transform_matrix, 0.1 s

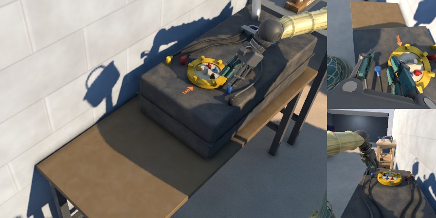R 619 -324 296, 42 38 -82, 67 -74 0, 44. Base. Camera 503 867 1349, 20 -65 -73, -94 -35 5
matrix: 0.614 0.667 0.421 0.619 0.547 -0.745 0.382 -0.324 0.569 -0.004 -0.823 0.296; gripper: 0.044
base: 0.000 0.000 0.000

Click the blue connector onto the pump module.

matrix: 0.612 0.669 0.422 0.620 0.547 -0.743 0.385 -0.324 0.571 -0.004 -0.821 0.294
